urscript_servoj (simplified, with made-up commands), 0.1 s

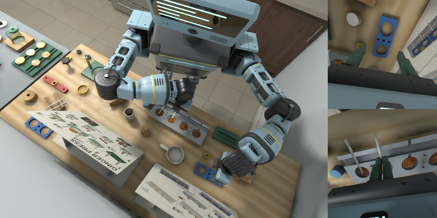R joints 126 12 -93 120 -86 86 -51, 334 9 65, 0 0 -100, 35 94 0, 5. L joints 125 34 -89 77 93 -95 -61, 606 223 105, 0 0 -100, 97 -25 0, 76. Torso joints 369. Base. Camera 752 -49 888, -45 -1 -89, -19 98 8
right: servoj([2.1960, 0.2067, -1.6181, 2.1023, -1.4961, 1.5017, -0.8984])
right: rq_move(244)
left: servoj([2.1817, 0.5880, -1.5578, 1.3458, 1.6270, -1.6517, -1.0612])
left: rq_move(79)
set_torso([0.369])
set_base([0.000, 0.000, 0.0000])

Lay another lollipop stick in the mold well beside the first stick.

right: servoj([2.1936, 0.2095, -1.6207, 2.1052, -1.4999, 1.5009, -0.8983])
